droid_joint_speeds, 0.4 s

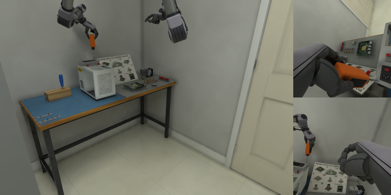R joints -7 21 136 62 -65 -6, 419 -140 1331, 13 60 -79, 75 46 47, 0, tips 33 78 95, 26 110 121, 5 40 64, -11 38 58, -27 36 55. L joints 25 31 85 62 -88 -81, 562 391 1226, 28 8 -96, -20 98 2, 35, tips 21 -20 124, 23 -72 126, 5 -68 125, -12 -43 56, -28 -40 51. Torso joints 802. Base. Camera -1040 -328 1353, 91 13 -38, 14 -99 1

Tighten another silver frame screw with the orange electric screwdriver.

[0.01, -0.01, 0.00, 0.00, -0.01, 0.00, 1.00, 0.000, 0.000, 0.000, 0.000, 0.000, 0.000, 0.000, 0.000, 0.000, 0.000, 0.000, 0.000, 0.000, 0.000, 0.000, -0.10, 0.01, 0.18, -0.11, 0.16, 0.33, 0.79, -0.003, 0.000, 0.002, 0.000, 0.000, 0.000, 0.000, 0.000, 0.000, 0.000, 0.000, 0.000, 0.000, 0.000, 0.000, 0.000, 0.000, 0.000, 0.000]
